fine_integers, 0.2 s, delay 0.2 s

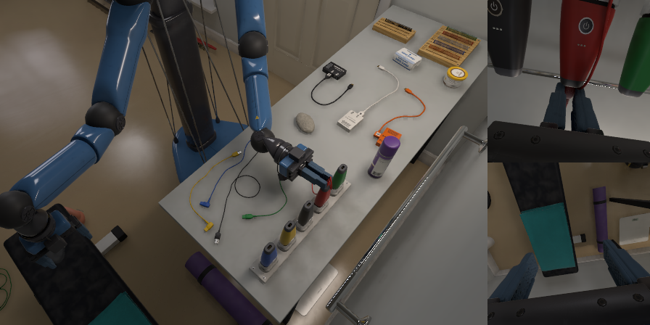R 373 -761 116, 0 0 -100, 0 100 0, 94. L 742 -182 146, 100 0 7, 0 100 0, 14. Camera 914 -629 900, -41 38 -83, 72 69 -4
37257,-76054,11578,19,31391,-12,9400,74229,-18212,14610,3,15014,22,1390

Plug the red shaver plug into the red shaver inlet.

37471,-76126,11384,18,31415,1,9400,74253,-18234,14362,-11,15020,26,3590
